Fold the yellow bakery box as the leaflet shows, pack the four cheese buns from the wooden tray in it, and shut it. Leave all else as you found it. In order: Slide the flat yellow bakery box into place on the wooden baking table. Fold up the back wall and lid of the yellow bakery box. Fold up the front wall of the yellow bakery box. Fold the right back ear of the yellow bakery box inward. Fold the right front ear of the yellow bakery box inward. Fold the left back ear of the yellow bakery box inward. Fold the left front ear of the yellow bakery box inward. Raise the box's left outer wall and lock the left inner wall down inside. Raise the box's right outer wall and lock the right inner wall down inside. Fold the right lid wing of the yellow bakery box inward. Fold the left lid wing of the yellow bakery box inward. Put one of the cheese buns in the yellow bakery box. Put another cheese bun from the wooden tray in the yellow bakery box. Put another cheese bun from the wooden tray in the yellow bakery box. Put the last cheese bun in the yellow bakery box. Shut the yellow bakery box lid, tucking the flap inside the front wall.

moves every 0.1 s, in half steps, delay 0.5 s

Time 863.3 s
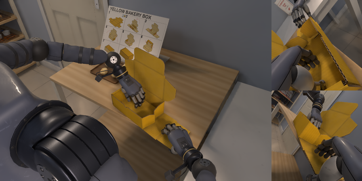C541 R524677377479581555471441575056t515511625i521582626m504582625r488583621l472585609e525626263 L488673430509599506432502574041t514480624i520423626m504425625r488425621l473422609e396601438

R502490502 Lt501492499i501505499
R500466502502498502500e515478492 Lt501490499i501507499m500503499
R497446506506494503500e521472493
R494434513508488503500 Lt501494499m500501500
R490432523509484506500 Lt501498500i500506500m500499500
R487440530513480508500t500501499 Lt500501500i500505500
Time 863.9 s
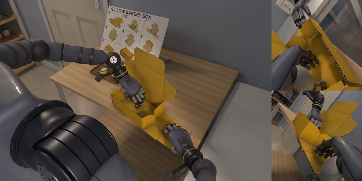C541 R524677378479581555471441575057t515511624i521582626m504582625r488583621l472585609e525627263 L488673430509599506432502573043t515480624i520420626m504425625r488425621l473422609e396602438

R486450536515478509500 Lt500502500m500498500
R485458540515478509500 Lt500503501i501504501
R483462542512478510500t499503500 Lt501504501
R482466544514478511500 Li501502500
R482468548516482511500e502524561 Lt500504501
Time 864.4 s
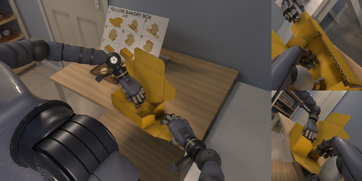C541 R523662380472577558467436569057t515510625i521582626m504582625r488583621l472585609e530621263 L488673430509599506432502573035t515474623i520421625m504428625r488425621l473422609e396601438

R476468555516484513500t500503500
R470466560514488515500 Lt500505501
R461470560512494512500t500503500
R458482556509500508500
R459500550505502505500
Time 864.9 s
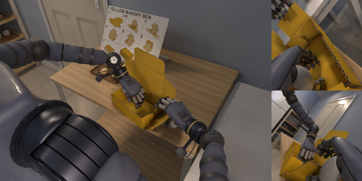C541 R518650389455567560460425554058t515510624i521582626m504582625r488583621l472585609e531628276 L489673430510599506432502573037t515476624i520422625m504426625r488425621l473422609e396602438

R464516543e482516533
R469530537502500502500e482514532
R477530529t500502501
R489518514t499500501
R497508506t499498501
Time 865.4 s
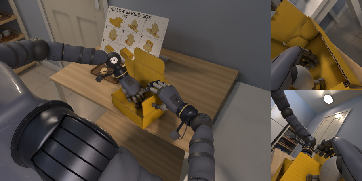C541 R507640405442552563465414538056t515512624i521582626m504582625r488583621l472585609e528635293 L489673430509599507432501573037t515475623i521421625m504426625r488425621l473422609e396601438

Rt499497500 Lt500504501
Rt500496500
hold
R504502501t500495500
R521498483498500500500t500495500
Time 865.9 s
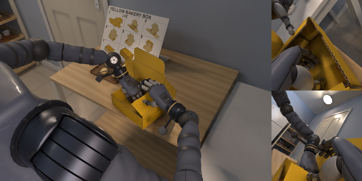C541 R500645413441550564466413536052t515515625i521582626m504582625r488583621l472585609e524638299 L489673430509599507432501573037t515475623i521421625m504426625r488425621l473422609e396601438

R539494464496500497500t500493500i500501500m500501500r500501500l500501500 Lt500505501
R551492448
R559494441496500497500t500492499i500502500m500502500r500502500l500502500e525474449
R561498439496500497500m500502500e527470450
R561502439494500497500t500496499i500502500m500502500r500502500l500502500
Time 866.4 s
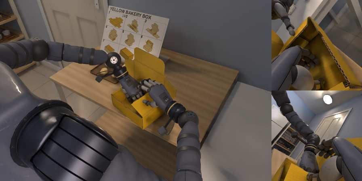C541 R500645412441550564466413536053t515514625i521582626m504582625r488583621l472585609e523638299 L489673430509599507432501573037t515475623i521421625m504426625r488425621l473422609e396601438

R561512439493500495500t500501500l500501500
R559520441491498492500t500503501
R546524453491498492500
R534524467493500495500
R521516483494500497500
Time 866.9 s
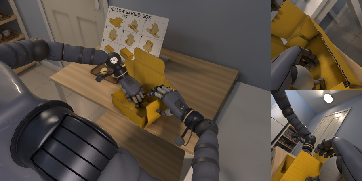C541 R514643397443553563464415539064t515505624i521584626m504584625r488585621l472587609e529632287 L489673430509599507432501573037t515475623i521421625m504426625r488425621l473422609e396601438

Re507490497
hold
hold
R516512501505508495500
R529524499508514491500
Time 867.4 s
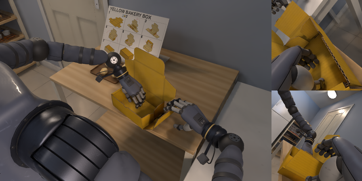C541 R528648382446561559459420544063t515507625i521585626m504585625r488586621l472588609e532626277 L489673430509599507432501573037t515475623i521421625m504426625r488425621l473422609e396601438

R524538504506514491500
R512546514505512493500
R489534529499506492500
R469514541493502491500i500501500m500501500
R459496550e505502517
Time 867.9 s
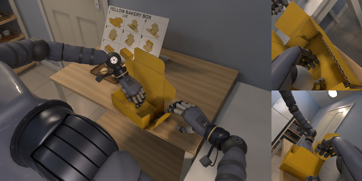C541 R529649382447561559458421545063t515508625i521585626m504585625r488586621l472588609e533625276 L489673430509599507432501573037t515475623i521421625m504426625r488425621l473422609e396601438

R454490553t500499500
R457494551500500502500t500504500i500498500m500499500
R459502548t501509500i500495500m500497500r500498500l500497500
R464506543496500497500t501519498i500491499m500494499
R470506535491500490500t501520497i500489499m500492499r500497500l500497500
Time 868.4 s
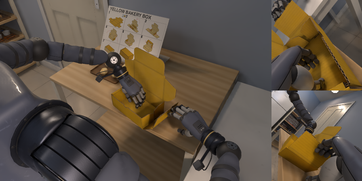C541 R532658385459563565456423547063t515508625i521585626m504585625r488586621l472588609e529630278 L489673430509599507432501573037t515475623i521421625m504426625r488425621l473422609e396601438

R477502529486502487500t499495500i500501500m500499500
R482504523484502485500t499489501i500504501m500501501r500497500l500498500e527476511
R484502522486500485500t499488501i500506501e528474513
R486502520486500487500t500499500i500501500m500497500r500496500l500496500
R487504518484500487500
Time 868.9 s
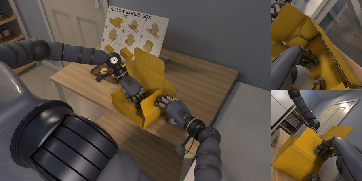C541 R519657399459565564455425548050t516517625i521581625m504583625r488585621l472585609e528633286 L489673430509599507432501573037t515475623i521421625m504426625r488425621l473422609e396601438

R489506516484500487500t500504500i500496500m500496500r500496500l500497500
R491506515486500487500t500505500i500495500m500495500r500495500l500496500
R492506513486500487500i500495500m500495500r500495500l500495500
R494508511486500487500t500504500i500495500m500496500r500495500l500495500
R497510508486500487500t500503500i500498500m500499500r500496500l500496500
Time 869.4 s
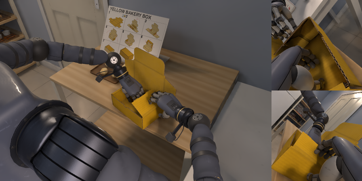C541 R514657405469578555447438558051t515514624i521580626m504580625r488581621l472582609e535627289 L489673430509599507432501573037t515475623i521421625m504426625r488425621l473422609e396601438

R499512506486500487500t501506499i500497500m500499500r500495500l500496500
R499512504486500487500
R499512504486500487500t500504499
R499510506486500487500t500504500i500496500m500497500r500497500l500497500
R499512506484500487500
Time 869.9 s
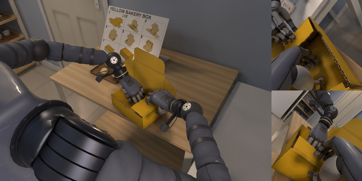C541 R512659407479588543440453565038t515520624i521573625m504573625r488574621l472575609e540621295 L489673430509599507432501573037t515475623i521421625m504426625r488425621l473422609e396601438

R499516506484500487500
R499526506486500487500
R499536504486500487500t500502499
R499536504484500487500i500498499
R499528506486500487500t500503500i500497500m500498500r500498500l500498500
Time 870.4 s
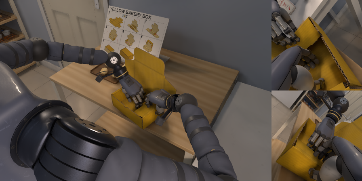C541 R511661407489594533436468570031t515526623i521572625m504572625r488569621l472571609e543617299 L489673430509599507432501573037t515475623i521421625m504426625r488425621l473422609e396601438

R497522506488498488500t500501500i500499500m500499500r500499500l500499500
R497522506490494490500t500496501i500501500m500496500r500501500
R499520504495492495500t501509498i500495499m500498499r500499500l501498500
R502516500498492500500t502522493i500488497m500495498r500497499
R504508499500494502500t503534487i500483495m500493498r500496499
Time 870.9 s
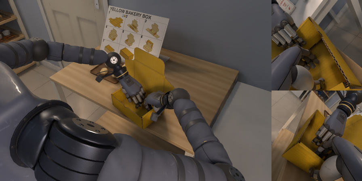C541 R511667407502598518433488573027t515528623i521570625m504570625r488567621l472569609e543616306 L489673430509599507432501573037t515475623i520421625m504426625r488425621l473422609e396601438

R505504497500494502500i500483495m500493498r500496499
R505502497500494502500i499482495m500492498l500499500
R505500497500494502500t503529488i499480494m500491497r500496499l500498500
R500498498m500491497r500496499l500497500
Rt503526488i500483494m501492498r500498500l500497500
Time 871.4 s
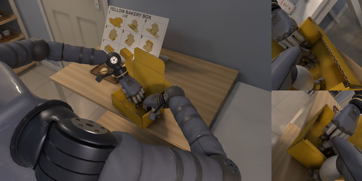C541 R511671408508599512429497571025t515528624i521568625m504567625r488566621l472567609e543616310 L489673430509599507432501573037t515475623i520421625m504426625r488425621l473422609e396601438

R495494505t503523489i500486495r500499500l500497500
Rm500495499r500499500l500497500
R497492506t503524489i500485495m500495499l500497500
R497492506t503525488m500494499r500499500
Rt503526488i499484494r500499500l500498500
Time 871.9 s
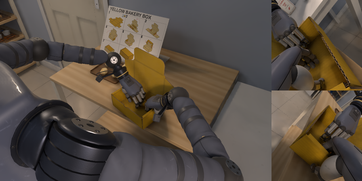C541 R513672406507599513426496567009t516538622i520562624m504561623r488561620l473564609e543616309 L489673430509599507432501573037t515475623i521421625m504426625r488425621l473422609e396601438

Rt503527487i498483493m500493497l500498500
hold
hold
R500498510502494500500t502521491i500487495m500494498l500499500 L491522505502496502500
R506502515502490500500t501516494i500489497m500496499 L491520505502490502500
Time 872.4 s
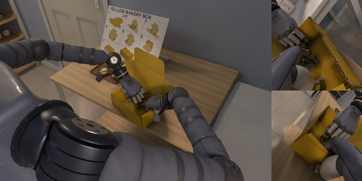C541 R513672406507599512426497567004t516540622i521559624m504558624r488559620l472558609e543616309 L489673430509599507432501573037t515476624i521422625m504426625r488425621l473422609e396601438

R509504520500490500500t501513496i500491498m500497500r500501501 L493518505500488502500
R511508520500490500500t500510497i500492498m501498500e498496522 L493518505500488502500
R513510518500488500500t499509497i500493498 L495518503502488502500
R515510519500488500500t498507497i500494497m500499499 L495518503502488502500
R515508519500488500500t497506498i500494498 L495520503500488502500
R515506519500488500500t497505498m500499500 L495520503499488504500e498496502
R513504518502490500500 L495522503499488504500e500494502
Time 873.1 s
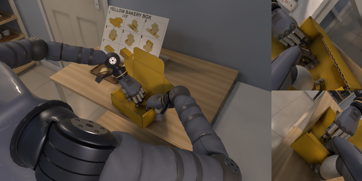C541 R513672407506599513422496562004t516539623i520559625m504558625r488559620l472557609e543616311 L488673431509599507428501569037t513477624i521423625m504426625r488425621l473422609e395601438

R511504516502492500500t497505499 L496524501500490502500
R508502514500494500500t497504499i499494498 Li500499501
R507502509m500500499
Rt497505498
hold
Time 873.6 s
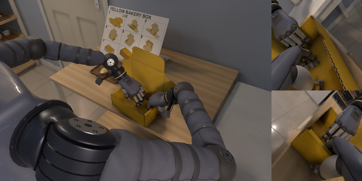C541 R515672410504599513416496554005t517539623i521560625m504558625r488559621l472557609e542615317 L488673431508599508421501562038t512478624i521424625m504426625r488425621l473422609e394599439

Ri500495498m500499500
hold
R505500507502500498500
R503500505509504495500
R502500502514506492500t497504499i500495499
R502500500518508491500
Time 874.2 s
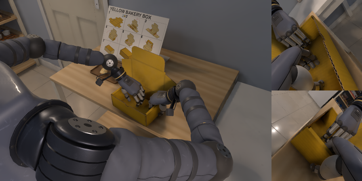C541 R517673412503599514413496549006t516538624i521560625m504558624r488559621l472557609e541615319 L489673431508599509418502558038t511479624i521425625m504426625r488425621l473422609e393599439

R502500500520508491500
R502498500520508489500l500499500
R500498500520508489500
R498500500520508491500
R500500498520508491500t500505499m500497499
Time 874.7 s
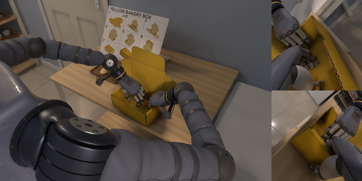C541 R517673412508598521414496551006t515538624i521560625m504558625r488559621l472557609e542616316 L489673431508599509418502558038t511479624i521425625m504426625r488425621l473422609e393599439

R500498498520508489500
R498498498520508489500
R498498498520508489500i499495499l501497499
R500500498520508491500
R500502498518508491500t501507498m500497499l502496499
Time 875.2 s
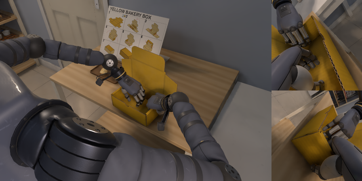C541 R517672412519591538418494557006t514537624i521559625m504559625r488559621l472557610e542618307 L489673431508599509418502558038t511479624i521425625m504426625r488425621l473422609e393599439

R500504498514508492500
R500510498509504495500
R503518496i500498499
R503524496
R503530496
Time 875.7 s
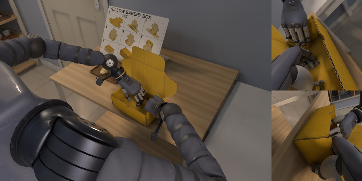C541 R516672412529581551421491561006t514537624i521558625m504558625r488559621l471558610e540621299 L489673431508599508418502558038t512479624i521425625m504426625r488425621l473422609e393599439

R503530496i500499500
Ri500498499l501497499
L494524501
hold
hold
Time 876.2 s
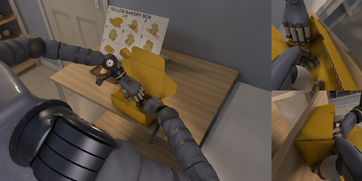C541 R516672412534577555423489563006t515536625i521557625m504557625r488559621l472559610e538624297 L489673431508599509418502558038t511478624i521425625m504426625r488425621l473422609e393599439

R505524497t501506498i500498500m500499500l501497499
R503518496t500502500i500499500l500499500
R503512496t500499500i500501500m500501500r500501500l500501500
R502508498
R502502498500498500500t500499500i500502500m500502500r500502500l500502500
R502494498496498501500t500501500i500500499m500500499r500501500l500499500
R504482503487498506500t500495500i500505500m500505500r500505500l501505500
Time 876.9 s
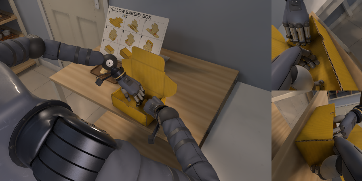C541 R516672412533577554423489563006t514536625i521557625m504557625r488559621l471559610e538624297 L488673431508599509418502558038t511478624i521424625m504426625r488425621l473422609e393599439

R503468507476498510500t500496500m500503500r500504500l501507499
R501460504471498515500t501488500i500513501m500511500r500510500l501512499
R498460502472496522500t501497500i500504501m500503500r500502500l500504499
R500460500473496526500t501491499i500509500m500509500r500508500l500508500
R500462498473498528500i500505500r500505500
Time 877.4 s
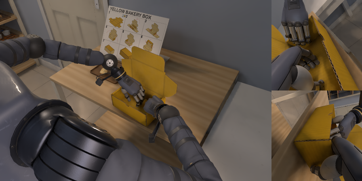C541 R516670412532579552423491563010t514534625i521559624m504560625r488561621l471561610e539623297 L489673431508599509418502558038t511478624i521425625m504426625r488425621l473422609e393599439

R499464496475496528500l500505500
R497468491477496527500t500498500
R502476486483498528500
R507488483492500525500
R512504480503502521500
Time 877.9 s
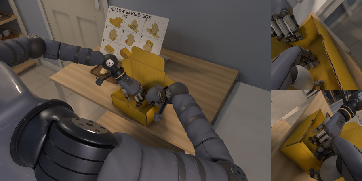C541 R515660411515594530422492563032t515524624i521571625m504570625r488571621l472573610e544615306 L489673431508599508418502558038t512478624i521425625m504426625r488425621l473422609e393599439

R514514480508504515500
R511522486508504512500e499508469
R505528493505502507500
R504532499501500504500
R502528502
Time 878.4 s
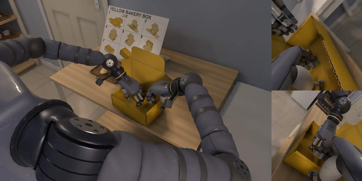C541 R514653407492598516424484562038t515520624i521573625m504573625r488574621l472576609e546612308 L489673431508599508418502558038t512478624i521424625m504426625r488425621l473422609e393599439

R502526500
R502520500t500495500i500504500m500505501r500505500l500505500
R504496499494502499500t500487500i500514500m500515501r500513500l500513500
R505472495490506498500t500487500i500517499m500518501r500513500l501510500
R510462491486516500500i500512499m500512500
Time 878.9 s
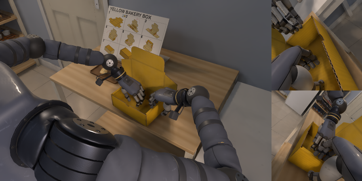C541 R516658403482596523427471562039t515520624i521574625m504573624r488574621l472576609e545615302 L488673431508599509418502558038t511478624i521424625m504426625r488425621l473422609e393599439

R515470482480522501500i500502500m500502500l500503499
R518478479475526502500m500498500
R520482479475526502500i500497501m500497500
R523482484479526505500
R528482489480528509500
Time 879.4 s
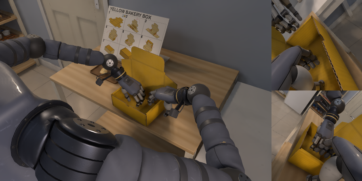C541 R516655402482596521429473565062t514510624i521587625m504587625r488585621l472588610e545613301 L489673431508599508418502558039t512479624i521425625m504426625r488425621l473422609e393599439

R534484492482528513500
R539486495485528514500
R543488499487526516500
R546488502489526518500
R546490506491528519500
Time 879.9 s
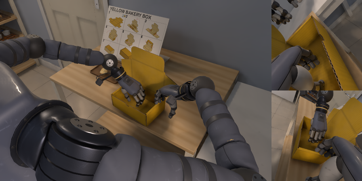C541 R522648395483598503450488586067t514506624i521588626m504588625r488588621l473590609e549606296 L489673431508599509418502558038t512478624i521424625m504426625r488425621l473422609e393599439

R545490508491528519500
R544492514492526521500
R541496521492526521500
R537500533494528521500e501500520
R536502541497528520500
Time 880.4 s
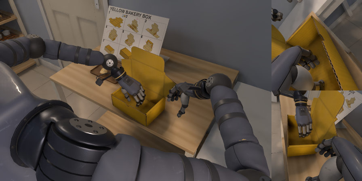C541 R532643394468595497475494597067t514506624i521588626m504588625r488588621l473590609e551603294 L489673431508599508418502558038t512479624i521425625m504426625r488425621l473422609e393599439

R531504554499526520500
R525510565500526522500
R522512571500526522500
R521514568500526522500
R518512560501522518500
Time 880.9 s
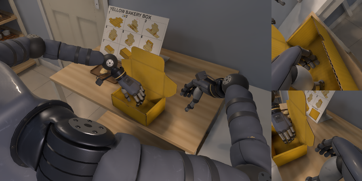C541 R543641399449586503503499600067t514506624i521588626m504588625r488588621l473590609e551602296 L489673431508599509418502558038t512479624i521425625m504426625r488425621l473422609e393599439

R515512545502516514500
R510508526501510508500
hold
R502500502
hold
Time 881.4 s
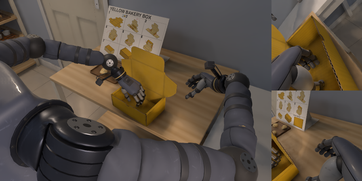C541 R549643417434573517527502596067t514506624i521588626m504588625r488588621l473590609e548607310 L489673431508599508418502558038t512479624i521425625m504426625r488425621l473422609e393599439

hold
hold
R481508517502500498500
R458514531503500496500
R451516536e493506515
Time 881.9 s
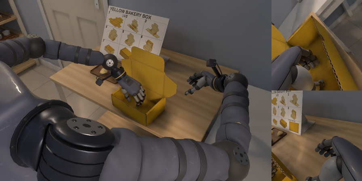C541 R550643421431570521532503595067t514506624i521588626m504588625r488588621l473590609e546608315 L489673431508599509418502558038t512479624i521425625m504426625r488425621l473422609e393599439

R454512531502500498500e494506511
R461506504506500499500e501508484
R463502478508500499500
R461500467506500501500
R456500474505500505500t501500500i500501500l500499500
R455500488504498511500t503498500i500499499m500499500
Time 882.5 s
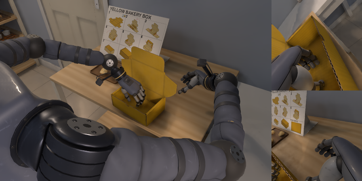C541 R543645426433571522532501595067t514506624i521588626m504588625r488588621l473590609e545610317 L489673431508599508418502558038t512479624i521425625m504426625r488425621l473422609e393599439

R458500499501496516500r500499500l500499500
R462498508499494520500t505497500i500498500m500499500
R467498517499494520500t504502500i500495500m500496500r500495500l500495500
R470500519501496518500t503505500i500497500m500499500
R475498518503498517500t502513500i500494500m500498500r500494500l500495500
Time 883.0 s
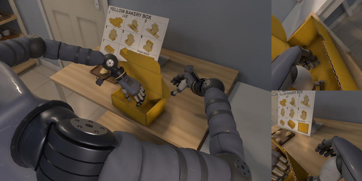C541 R531645422432569526532496595063t512509624i521588626m504588625r488588621l473590609e546612308 L489673431508599509418501558039t512479624i521425625m504426625r488425621l473422609e393599439

R481498517504500515500t503521498i500490500m500495500r500495500l500496500
R483500517502500512500t503514499i500493500m500496500
R487500516503502509500t502505500i500496500m500495500r500495500l500495500
R492500513503504507500t501501501i500497500m500495500r500493500l500493500
R494502509501506506500t501502500
